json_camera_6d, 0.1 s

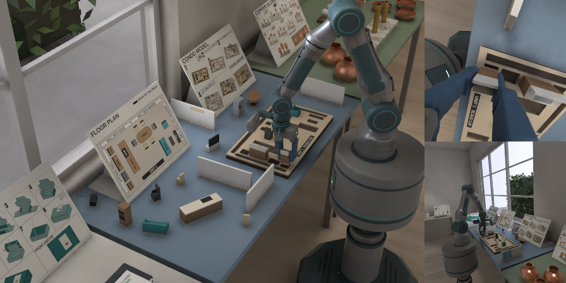R 267 53 2323, 9 79 60, -86 -24 44, 33. Base. Camera 1463, -1 -81 -58
{"arm": {"position": [0.267, 0.053, 2.323], "rotation": [-0.498, 0.558, -0.664, -0.863, -0.242, 0.444], "gripper": 0.033}, "base": [0.000, 0.000, 0.000]}

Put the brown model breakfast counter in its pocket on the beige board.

{"arm": {"position": [0.267, 0.058, 2.327], "rotation": [-0.496, 0.559, -0.664, -0.864, -0.241, 0.443], "gripper": 0.027}, "base": [0.000, 0.000, 0.000]}
